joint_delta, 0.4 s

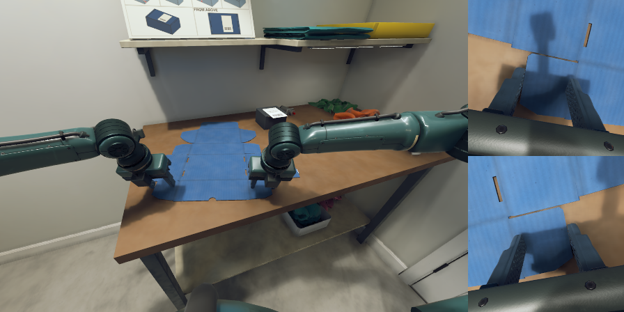R joints 103 44 -107 118 75 -72 85, 463 -155 17, 34 1 -94, -13 -99 -6, 52. L joints 99 44 -102 108 81 -68 60, 502 146 27, 32 -13 -94, -14 -99 9, 51. Torso joints 248. Base. Head -9 36. Camera 115 -13 391, 80 -12 -59, -15 -99 0

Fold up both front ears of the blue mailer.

R495501501499498512499499 L501528554499575527477499 B500500500
